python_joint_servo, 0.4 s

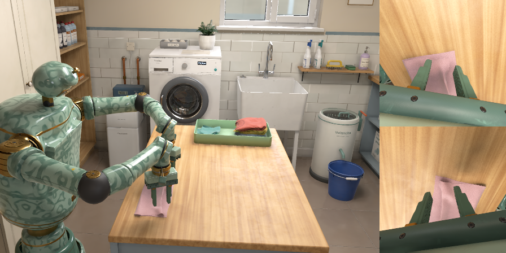R joints 96 27 -85 91 123 -113 -14, 532 -113 60, 0 0 -100, -91 -42 0, 42. L joints 103 27 -94 93 124 -103 -18, 524 105 60, 0 -1 -100, 90 -44 1, 42. Torso joints 259. Base. Camera 701 -1208 778, -6 93 -36, 100 7 1
right.servo_j([1.682, 0.477, -1.486, 1.596, 2.148, -1.974, -0.246])
right.gripper.move(0.042)
left.servo_j([1.800, 0.475, -1.649, 1.627, 2.168, -1.804, -0.312])
left.gripper.move(0.042)
torso.move(0.259)
base.move(0.000, 0.000, 0.000)

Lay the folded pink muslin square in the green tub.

right.servo_j([1.669, 0.483, -1.453, 1.637, 2.165, -2.018, -0.428])
left.servo_j([1.782, 0.480, -1.607, 1.658, 2.170, -1.847, -0.505])
